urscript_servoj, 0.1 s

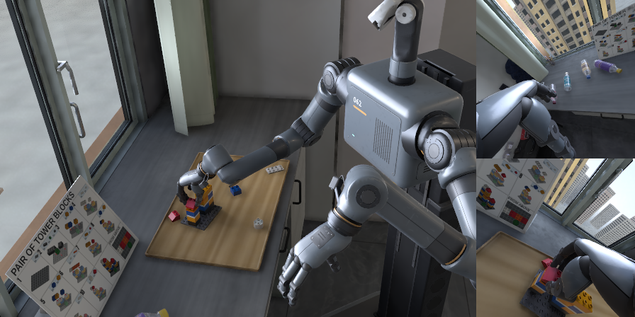R joints 2 30 -14 101 -6 -80 71, 537 -390 110, 2 -1 -100, 63 -77 2, 25, tips 17 25 123, 25 67 124, 6 67 124, -13 42 57. L joints 17 62 7 131 58 -97 36, 511 326 424, 0 0 -100, -100 0 0, 96, tips 17 13 122, 29 -106 123, 6 -107 125, -18 -107 121. Torso joints 736. Base. Camera 899 954 1240, -31 -76 -58, -91 42 -7
servoj([0.0397, 0.5278, -0.2443, 1.7558, -0.0967, -1.3975, 1.2349]) # right
rq_move(188) # right
set_thumb([0.017, 0.025, 0.123]) # right
set_index([0.025, 0.067, 0.124]) # right
set_middle([0.006, 0.067, 0.124]) # right
set_ring([-0.013, 0.042, 0.057]) # right
servoj([0.2902, 1.0743, 0.1270, 2.2846, 1.0088, -1.6947, 0.6334]) # left
rq_move(0) # left
set_thumb([0.017, 0.013, 0.122]) # left
set_index([0.029, -0.106, 0.123]) # left
set_middle([0.006, -0.107, 0.125]) # left
set_ring([-0.018, -0.107, 0.121]) # left
set_torso([0.736])
set_base([0.000, 0.000, 0.0000])

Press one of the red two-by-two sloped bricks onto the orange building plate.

servoj([0.0378, 0.5288, -0.2425, 1.7430, -0.0947, -1.3832, 1.2348]) # right
rq_move(227) # right
set_thumb([0.021, 0.057, 0.111]) # right
set_index([0.024, 0.049, 0.118]) # right
set_middle([0.006, 0.050, 0.117]) # right
set_ring([-0.013, 0.041, 0.057]) # right
set_base([0.000, 0.000, 0.0003])
